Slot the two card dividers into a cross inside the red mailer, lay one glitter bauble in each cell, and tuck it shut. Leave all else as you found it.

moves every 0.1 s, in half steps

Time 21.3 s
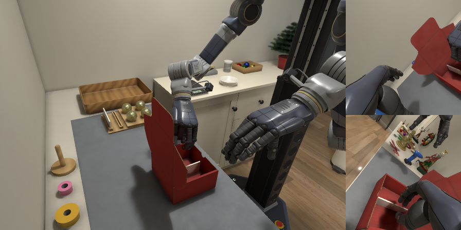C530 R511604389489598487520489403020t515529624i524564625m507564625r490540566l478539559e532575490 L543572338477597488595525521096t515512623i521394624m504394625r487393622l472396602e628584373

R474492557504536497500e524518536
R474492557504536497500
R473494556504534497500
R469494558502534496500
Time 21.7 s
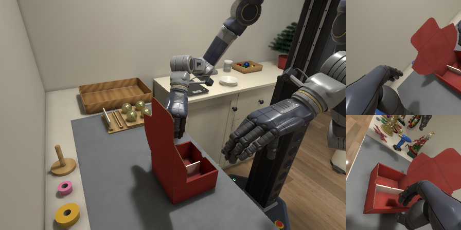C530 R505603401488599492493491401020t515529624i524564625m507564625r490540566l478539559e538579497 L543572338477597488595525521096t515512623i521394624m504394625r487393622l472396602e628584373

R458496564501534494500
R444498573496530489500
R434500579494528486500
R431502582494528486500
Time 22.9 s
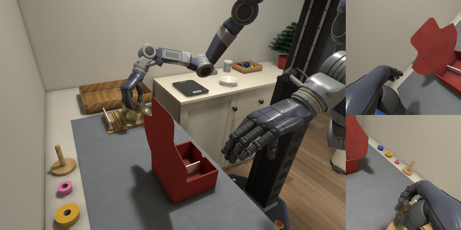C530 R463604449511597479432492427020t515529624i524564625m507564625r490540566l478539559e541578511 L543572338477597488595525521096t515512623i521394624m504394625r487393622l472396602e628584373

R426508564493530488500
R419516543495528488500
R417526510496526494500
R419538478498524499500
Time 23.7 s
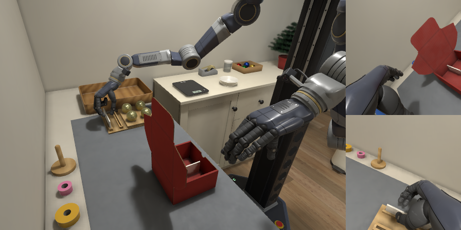C530 R431615451511595470411496455020t515529624i524564625m507564625r490540566l478539559e522566503 L543572338477597488595525521096t515512623i521394624m504394625r487393622l472396602e628584373

hold
hold
hold
hold
hold
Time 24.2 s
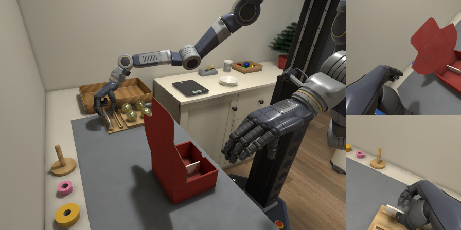C530 R431615451510595470411496455020t515529624i524564625m507564625r490540566l478539559e522566502 L543572338477597488595525521096t515512623i521394624m504394625r487393622l472396602e628584373

R502496496
hold
hold
hold
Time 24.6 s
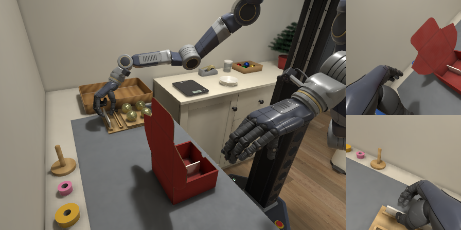C530 R431615450510595471411496455020t515529624i524564625m507564625r490540566l478539559e522566502 L543572338477597488595525521096t515512623i521394624m504394625r487393622l472396602e628584373

R504516500499500502500t500501500m499499500e499500502
R504532500t501506499i499498500m499497499r500500499l501500499
R504538502t500503500i500497500m500497500r500500501l501500500
R503530499t500503500i500499500m500499500r500501500
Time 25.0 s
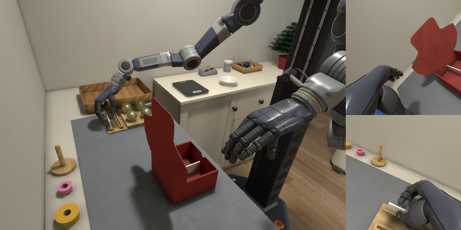C530 R431620450509595470411495455016t515532624i524563625m506562625r490540565l479539559e523566502 L543572338477597488595525521096t515512623i521394624m504394625r487393622l472396602e628584373

R502516501t500505498i500497499m500497499r500501498l500500499
Rt500501500i500499500m500499500r499500500l500500501
Rt500504499i500498500m500497499r500500499l500500499
R504498500t500504499i499497499m500497499r500500497l500500497
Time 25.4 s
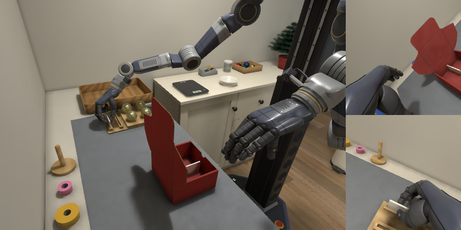C530 R431623450509595470411495455010t515535623i524561625m506560625r490540565l479539559e522566501 L543572338477597488595525521096t515512623i521394624m504394625r487393622l472396602e628584373

Rt500497501i500500501m500501501r500500501l500500501
Rl500500502
R502498501i501502501r500500502l500500502
Rm500501500r500500501
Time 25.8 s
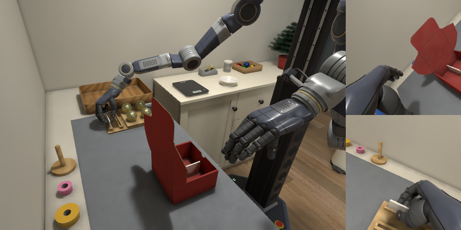C530 R431623450509595470411495455012t515534624i524561626m506560625r490540566l479539559e523566501 L543572338477597488595525521096t515512623i521394624m504394625r487393622l472396602e628584373

Rt500501500i500498500m500499500
Rt500505500i500494500m500494500
Rm500495500
Rt500505500i500493500m500494500
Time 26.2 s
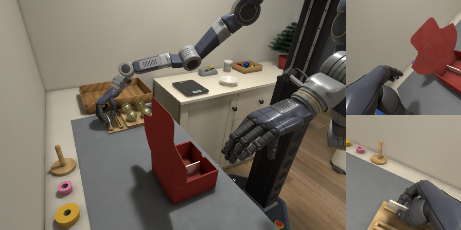C530 R431623450509595470411495455007t515535624i524557626m506557626r490540566l478539559e523566501 L543572338477597488595525521096t515512623i521394624m504394625r487393622l472396602e628584373

Rt500504500i500494500m500494500
Rt500501500i499496500m500497500
Rt500505498i499497498m500499498r500500499
Rt501510496i498496497m500498497r500500497l501500497
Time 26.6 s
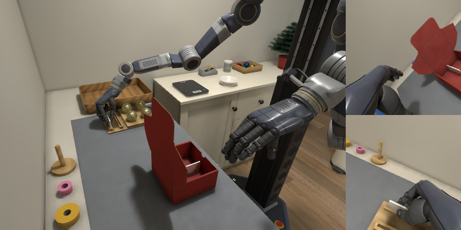C530 R431623450509595470411495455001t515537625i524553626m506553626r490540566l478539559e523566501 L543572338477597488595525521096t515512623i521394624m504394625r487393622l472396602e628584373

Ri499497498
R502476501t501510497i499495498m500496498r500500497
R502440501t501508498r500500497l501500498
R511418505l501500498
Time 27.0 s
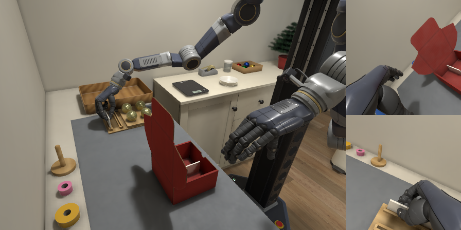C530 R431617450509595470411495455000t515539624i524553626m507554625r490540562l479539556e523566503 L543572338477597488595525521096t515512623i521394624m504394625r487393622l472396602e628584373

R527412513r500500497l500500498
R552432526
R579462539t501509497r500501497l500500498e558540540
R594484544498498499500
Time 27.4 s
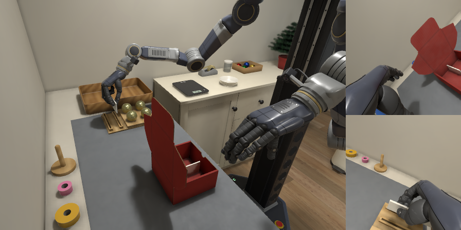C530 R442603456509595470411494456000t515539624i524553626m507554625r490540559l479540554e531572510 L543572338477597488595525521096t515512623i521394624m504394625r487393622l472396602e628584373

R599490544
R595492520r500501498l500501498
R592494485
R581498448
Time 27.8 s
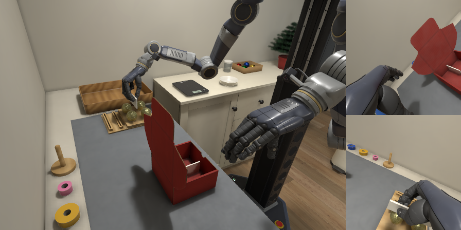C530 R462601460509595469411494455000t515539624i524553626m507554625r490541557l478540552e549582511 L543572339477597488595525521096t515512623i521394624m504394625r487393622l472396602e628584373

R565500423r499501499l500501499
R556500409
R552500408
R552500408e503504484
